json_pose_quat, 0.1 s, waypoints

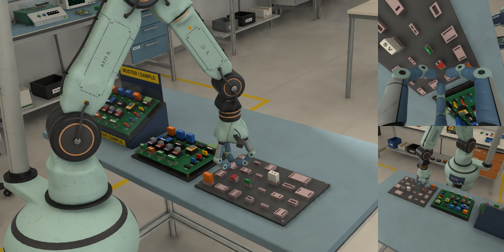R 358 -169 55, 1 1 -100, -44 90 0, 20, tips 0 -16 132, 17 10 133, -17 9 133. Base. Camera -528 -937 740, 62 66 -43, 69 -72 -9
{"arm": {"position": [0.358, -0.169, 0.055], "rotation": [0.004, -0.226, 0.974, 0.002], "gripper": 0.020, "thumb": [0.000, -0.016, 0.132], "index": [0.017, 0.010, 0.133], "middle": [-0.017, 0.009, 0.133]}, "base": [0.000, 0.000, 0.000]}

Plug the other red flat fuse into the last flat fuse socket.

{"arm": {"position": [0.359, -0.169, 0.054], "rotation": [0.004, -0.218, 0.976, 0.001], "gripper": 0.012, "thumb": [0.000, -0.008, 0.129], "index": [0.014, 0.008, 0.135], "middle": [-0.014, 0.008, 0.135]}}
